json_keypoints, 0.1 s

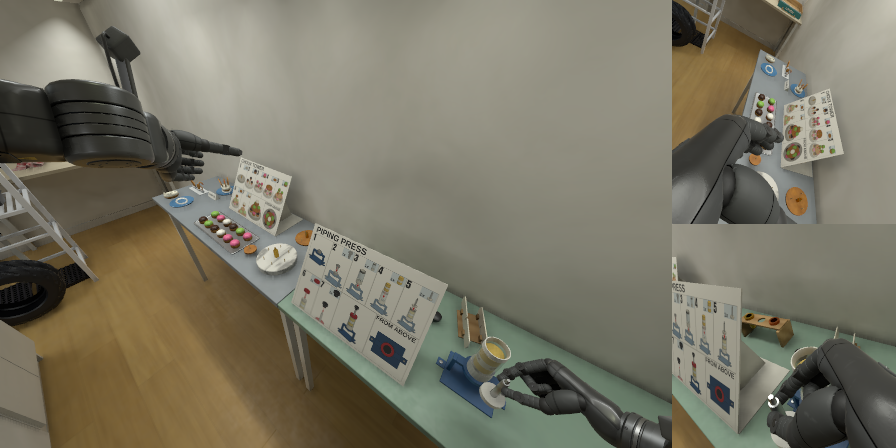R 277 -293 202, 14 75 -64, 98 -19 0, 1, tips 15 34 124, 16 56 126, 7 45 62, -10 42 56, -22 42 51. L 492 301 544, 83 -37 -43, -29 -93 23, 96, tips 15 12 123, 21 -106 124, 4 -106 125, -13 -107 122, -28 -104 102. Base. Head 6 36. Camera 76 10 694, 81 9 -58, 11 -99 0
{"right": {"points": [260.0, -382.9, 279.0, 266.9, -290.5, 202.0, 287.7, -294.6, 201.9], "thumb": [14.8, 34.1, 123.9], "index": [16.1, 55.7, 125.6], "middle": [6.7, 45.0, 62.4], "ring": [-9.8, 42.5, 56.0], "little": [-22.1, 41.5, 50.6]}, "left": {"points": [393.0, 345.1, 594.7, 475.4, 247.4, 556.9, 509.2, 355.1, 530.2], "thumb": [15.0, 12.0, 123.1], "index": [21.1, -105.6, 124.2], "middle": [3.9, -106.2, 125.3], "ring": [-12.6, -106.9, 121.5], "little": [-28.1, -104.4, 102.2]}, "base": [0.0, 0.0, 0.000], "head": [0.112, 0.624]}

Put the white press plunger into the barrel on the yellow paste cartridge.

{"right": {"points": [285.4, -395.1, 324.1, 291.8, -302.4, 247.5, 312.0, -305.9, 247.6], "thumb": [16.1, 47.6, 120.0], "index": [18.8, 41.3, 120.3], "middle": [6.6, 45.0, 62.2], "ring": [-10.0, 41.9, 56.7], "little": [-21.7, 41.6, 50.5]}, "left": {"points": [393.1, 345.0, 594.9, 475.4, 247.3, 556.9, 509.2, 355.0, 530.2]}}
